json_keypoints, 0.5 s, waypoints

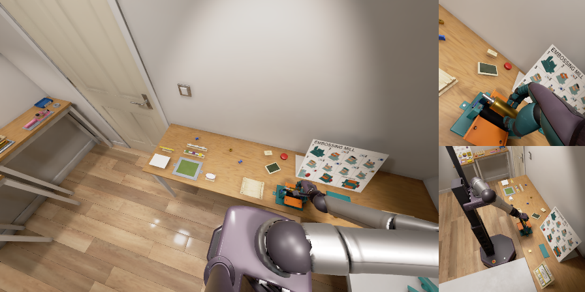R 396 -199 942, 0 0 -100, 100 0 0, 23, tips 15 29 124, 24 67 125, 6 67 125, -10 43 56, -22 42 51. Base. Camera 10 171 1821, 53 16 -83, 28 -96 0
{"arm": {"points": [395.9, -199.7, 1061.6, 374.7, -199.2, 941.6, 417.4, -199.2, 941.6], "thumb": [15.5, 29.0, 124.1], "index": [23.9, 66.7, 125.1], "middle": [6.1, 66.6, 125.1], "ring": [-10.3, 43.0, 56.0], "little": [-22.2, 41.6, 50.6]}, "base": [0.0, 0.0, 0.000]}

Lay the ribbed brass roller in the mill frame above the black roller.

{"arm": {"points": [397.1, -196.7, 1041.1, 382.2, -197.7, 921.2, 410.2, -197.0, 921.0], "thumb": [17.9, 57.8, 112.2], "index": [22.2, 52.7, 120.9], "middle": [5.1, 52.7, 119.3], "ring": [-10.6, 42.5, 55.6], "little": [-21.9, 41.6, 50.4]}, "base": [-0.1, -0.1, 0.000]}
